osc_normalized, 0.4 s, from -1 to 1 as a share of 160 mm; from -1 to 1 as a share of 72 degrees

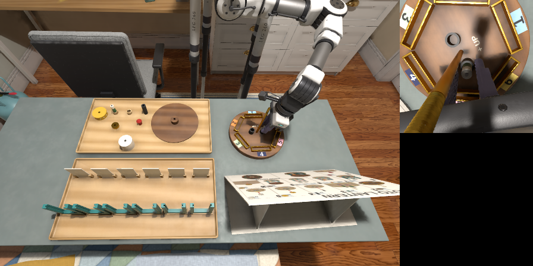R 526 236 864, 0 -20 -98, -100 -3 1, 26. Base. Camera 995 74 1509, -50 -10 -86, -24 97 2

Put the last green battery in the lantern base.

[0.000, -0.006, 0.099, 0.000, 0.000, 0.000, 0.53, 0.000, 0.000, 0.000]
